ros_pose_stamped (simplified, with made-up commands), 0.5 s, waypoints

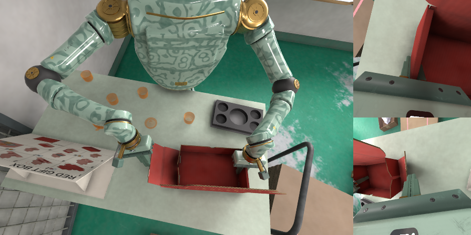R 529 -161 122, 39 30 -87, 0 -95 -32, 0. L 572 220 22, 32 -4 -94, -13 -99 0, 9. Base. Camera 660 -86 771, -43 7 -90, 8 100 4
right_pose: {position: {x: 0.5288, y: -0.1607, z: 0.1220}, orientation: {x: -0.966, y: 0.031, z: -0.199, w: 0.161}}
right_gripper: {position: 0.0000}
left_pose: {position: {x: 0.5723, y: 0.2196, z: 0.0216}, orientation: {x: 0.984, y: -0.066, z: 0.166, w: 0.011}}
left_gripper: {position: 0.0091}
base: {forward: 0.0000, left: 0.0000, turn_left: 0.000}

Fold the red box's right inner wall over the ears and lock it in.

right_pose: {position: {x: 0.5358, y: -0.1075, z: 0.1287}, orientation: {x: -0.955, y: 0.022, z: -0.163, w: 0.247}}
right_gripper: {position: 0.0071}
left_pose: {position: {x: 0.5725, y: 0.2192, z: 0.0109}, orientation: {x: 0.984, y: -0.065, z: 0.168, w: 0.011}}
left_gripper: {position: 0.0000}
base: {forward: 0.0000, left: 0.0001, turn_left: 0.001}
